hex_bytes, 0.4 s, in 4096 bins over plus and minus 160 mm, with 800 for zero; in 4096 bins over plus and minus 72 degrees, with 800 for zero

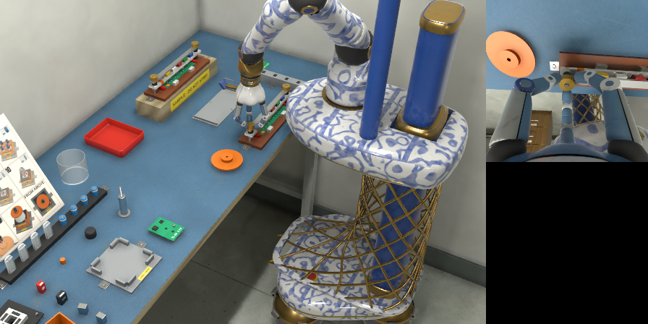R 25 1199 1613, 0 100 0, 82 0 57, 26, tips 0 -19 147, 19 11 147, -20 11 146. Base. Camera 1275, 0 64 77, 100 0 0

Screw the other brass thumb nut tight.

800800800800800800F738008887AE7037727818F8776782800800800
